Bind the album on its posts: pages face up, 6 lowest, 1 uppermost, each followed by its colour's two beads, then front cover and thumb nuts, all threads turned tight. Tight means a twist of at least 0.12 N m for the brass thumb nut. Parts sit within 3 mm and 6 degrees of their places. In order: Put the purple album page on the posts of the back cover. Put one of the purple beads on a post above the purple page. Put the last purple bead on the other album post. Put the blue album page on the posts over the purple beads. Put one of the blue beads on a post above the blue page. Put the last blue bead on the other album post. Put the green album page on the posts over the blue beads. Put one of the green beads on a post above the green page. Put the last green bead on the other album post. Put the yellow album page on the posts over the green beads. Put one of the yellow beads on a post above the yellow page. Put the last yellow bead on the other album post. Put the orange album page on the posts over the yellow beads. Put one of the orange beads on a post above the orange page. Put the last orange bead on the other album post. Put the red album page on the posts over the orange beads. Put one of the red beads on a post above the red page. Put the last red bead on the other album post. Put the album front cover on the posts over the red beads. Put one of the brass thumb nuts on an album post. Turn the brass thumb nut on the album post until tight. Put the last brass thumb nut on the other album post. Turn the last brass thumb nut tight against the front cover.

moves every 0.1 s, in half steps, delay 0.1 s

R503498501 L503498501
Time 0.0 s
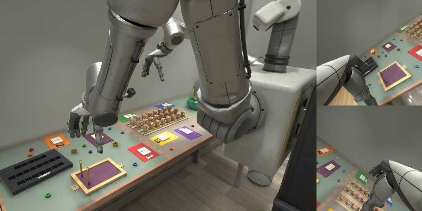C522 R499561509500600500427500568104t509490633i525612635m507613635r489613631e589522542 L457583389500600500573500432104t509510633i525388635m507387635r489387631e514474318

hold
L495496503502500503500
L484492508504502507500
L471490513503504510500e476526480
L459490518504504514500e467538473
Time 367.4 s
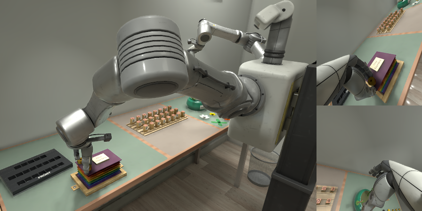C522 R556561586500600500468500595104t509490633i525612635m507613635r489613631e650521579 L448617401500600499532499405030t515472634i525427635m507426635r489456571e503512330

L504498500501498502500
L503500498
Lm500501500
L504498500t500497501i500503501m500505500
L504500500t501496501
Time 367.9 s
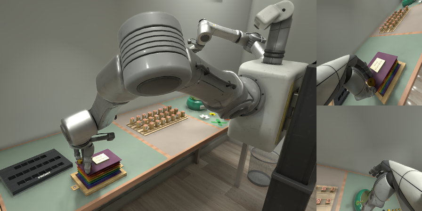C522 R556561586500600500468500595104t509490633i525612635m507613635r489613631e650521579 L448616402500600500534500406029t515472634i525427635m507427635r489456571e504510330

L504500500t501496500i500505500m500505500
Lt501495500i500507500m500505500
Lt501495500i500507500m500501500
Lt500499500i500506500
Lt500496499i500502499m499503499
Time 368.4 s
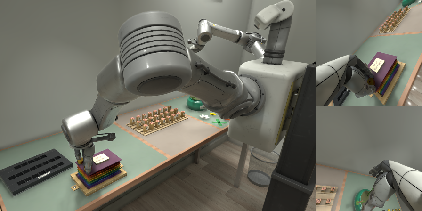C522 R556561586500600500468500595104t509490633i525612635m507613635r489613631e650521579 L449617402500600500534500406019t515468635i526434636m507431636r489456571e504510330

L501498497500502500500t501491497i499504498m499507498r500500499
L500500496500518500500t501487497i499505498r500500497
L501500497500540500500t501489497i499506498
L503498501499554498500t501488497i499507498m500507497r500500497
L503498501499556498500t501487496m500508496r500500497
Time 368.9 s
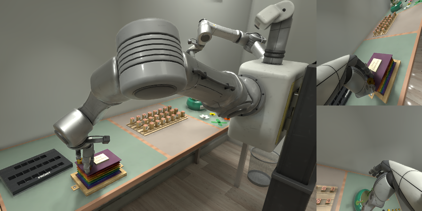C522 R556561586500600500468500595104t509490633i525612635m507613635r489613631e650521579 L449617401499600500515500401017t516467634i526435636m506432636r489456568e503513330

L503498501500548500500t501485496i499508498m500509497r500500497
L503496501500538500500t501485496m500508497r500500497
L503496501500534500500t501485495r500499497
L503498501500534500500t501485496r500499497
L503498501499534498500t501485495r500499497
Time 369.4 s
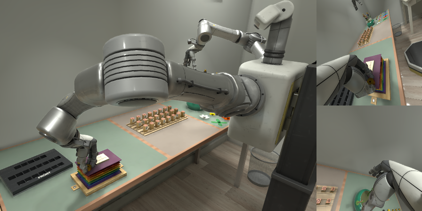C522 R556561586500600500468500595104t509490633i525612635m507613635r489613631e650521579 L449617401499600500475500403017t516467634i526436636m507433636r489456563e497518333

L503498501499540498500t501485496r500499498
L503498501500566500500t501485495
L503498501500590500500t501485495r500498499
L501498502500600500500t501485495
L503498501498604501500t501485496i498506497e448538554
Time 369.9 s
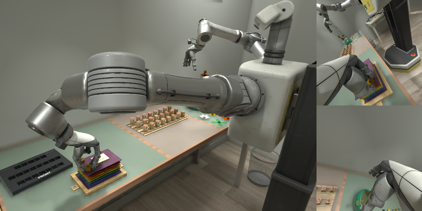C522 R556561586500600500468500595104t509490633i525612635m507613635r489613631e650521579 L449617401500600501424501435017t516467634i526436636m507433635r489454561e488525339

L503498501498604501500t501485496
L503496501498604501500t501485496
L503498501498602501500t501485496e467518547
L504498502497602502500t501484496
L504496502497604502500t501485496
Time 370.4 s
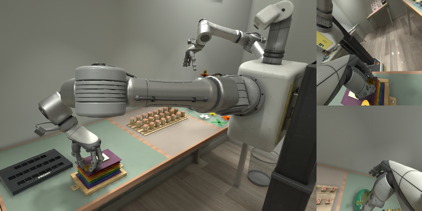C522 R556561586500600500468500595104t509490633i525612635m507613635r489613631e650521579 L449617401500600502402500517017t516468634i525436635m507433635r489453560e478532351

L504498502498604501500t501485496
L504498502498602501500t501485495
L505498501498594501500t501485495
L505498501498556501500t501485495e500498500
Lt501485496
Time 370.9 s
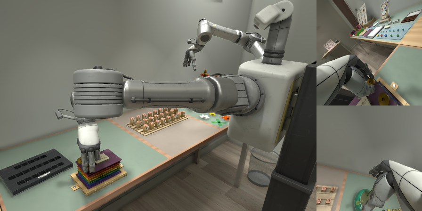C522 R556561586500600500468500595104t509490633i525612635m507613635r489613631e650521579 L449617401501600500461501592017t516467634i526435635m507433635r489453560e476535355

Lt500485496
L504498500501500502500t500485496
Lt500485496
L504498500500500500500t500489497i499505498m500505498
Lt500497499i500501499m500502499
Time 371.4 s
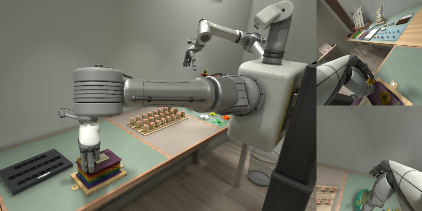C522 R556561586500600500468500595104t509490633i525612635m507613635r489613631e650521579 L448617401500600500464500593017t516467634i526435635m507433635r489453560e476534355

L504496500t500501500i500499500m500499500
hold
Li500499500m500499500
Lt500501500i500499500m500499500
L503498501500490500500t500503500i500497500m500497500
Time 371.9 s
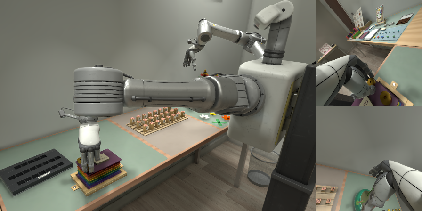C522 R556561586500600500468500595104t509490633i525612635m507613635r489613631e650521579 L449617402501600500464500593021t515469634i526433635m507431636r489453560e476534355

L502498499500452500500t499505500i499493500m500495500r500502504
L502498499501414502500t499504500i499492500r500501505
L502498499500398500500t500501500i500496500r500501506
L502498499500396500500t500499500r500501506
L502498499500396500500e511488484
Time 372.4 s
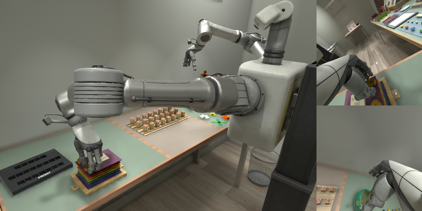C522 R556561586500600500468500595104t509490633i525612635m507613635r489613631e650521579 L449617402500600500415500553032t515474634i525425635m507426636r489455566e476534355

L502498499502396499500i500501500r500502504
L502496499503394501500
L503498498501394502500
L503498498500396500500
L502496499503396501500
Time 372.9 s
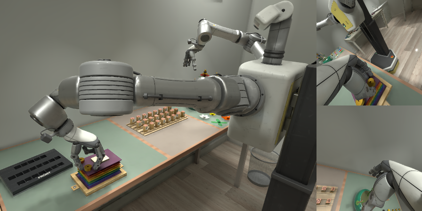C522 R556561586500600500468500595104t509490633i525612635m507613635r489613631e650521579 L449617402500600499409500459030t515473634i526426635m507426636r489457571e482529346

L502496499503396501500
L502498499503396501500
L503498498501394502500
L503498498501400502500
L504496500501424502500
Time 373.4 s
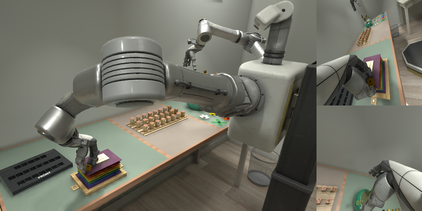C522 R556561586500600500468500595104t509490633i525612635m507613635r489613631e650521579 L449617401501600499485499401030t515473634i526426635m507426636r489457571e496519334

L504498500501446502500
L502498499502454503500
L501498497502456503500
L503496501501464502500
L506496503
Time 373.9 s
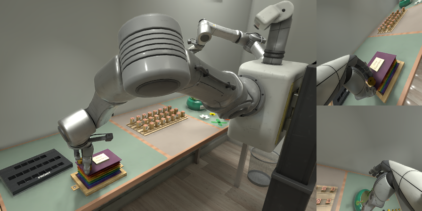C522 R556561586500600500468500595104t509490633i525612635m507613635r489613631e650521579 L448617401500600499534499406030t515473634i526426635m507426636r489457571e504511330

L505498501501496502500
hold
hold
L504500500t501497500i500502500m500504500
Lt501495500i500504500m500506500
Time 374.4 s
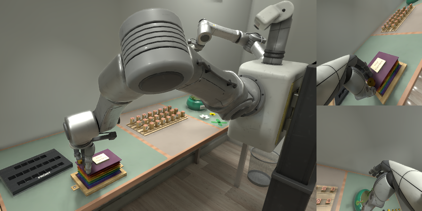C522 R556561586500600500468500595104t509490633i525612635m507613635r489613631e650521579 L449617402500600500539500408030t515473634i526426635m507426636r489457571e505509331

Lt501495500i500504500m500506500
Lt501495500i500504500m500506500
Lt500498500i500504500m500501499
Lt500501500i500504500
Li500505500
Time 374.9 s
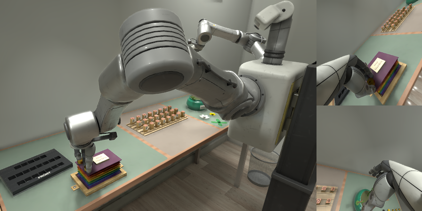C522 R556561586500600500468500595104t509490633i525612635m507613635r489613631e650521579 L449617402500600500538500408020t515468635i526433635m507431636r489457571e505509331

L502500499501502502500i500505500
L501500497500518500500t501493498i499502499m500503499
L501498497500534500500t501488497i499503498m500505498r500499497
L503496501500542500500t501484496i498505498m500507498r500500497
L503496501500544500500t501486496i499507497r500500497
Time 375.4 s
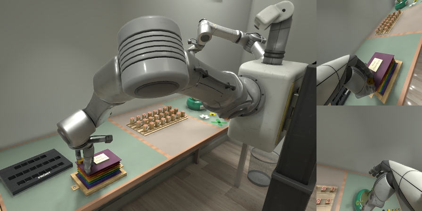C522 R556561586500600500468500595104t509490633i525612635m507613635r489613631e650521579 L449617401499600500523500403018t516467634i526434635m507431635r489456569e503512330

L501496502500550500500t501487496m499507497r500500497
L500496500499572498500t501487496i499507498r500500497
L501496502499594498500t501487496r500500497
L501496502500602500500t501487496r500499497
L501496502500604500500t501486496r500499497e439542550
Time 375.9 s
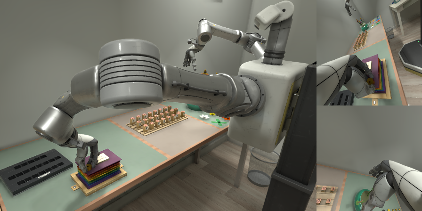C522 R556561586500600500468500595104t509490633i525612635m507613635r489613631e650521579 L449617401499600501457500410017t516467634i525435635m506432635r489456565e495520334

L501496502499606498500t500486496i499505498r500499497
L502496503497606499500t500486496r500499498
L504498502497604499500t500486496r500499498
L504498502498604501500t500485496m500506498r500499499
L504498502498604501500t500485496r500499499e463520552
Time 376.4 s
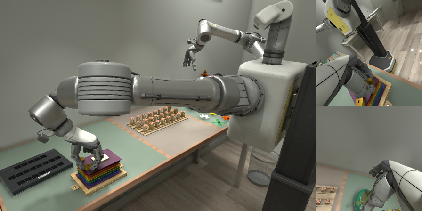C522 R556561586500600500468500595104t509490633i525612635m507613635r489613631e650521579 L449617401501600501401501486017t516467634i525435635m506433634r489455561e481530347

L504498502498606501500t500485496
L504498502498606501500t500485496m500505498
L505498501497604502500t500485496
L505498501497604502500t500485496
L505498501498594501500t500485496e497500506
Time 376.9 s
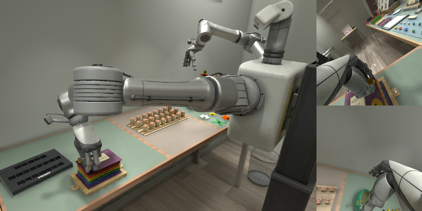C522 R556561586500600500468500595104t509490633i525612635m507613635r489613631e650521579 L449617402501600500434500575017t516467634i525435635m506433635r489454560e475533355

L505498501500558500500t499485496
Lt499486496m500506498
Lt499486496
Lt499486496
Lt499490497i499504499m500505498
L504498500499500503500t500497500i500501500m500502500
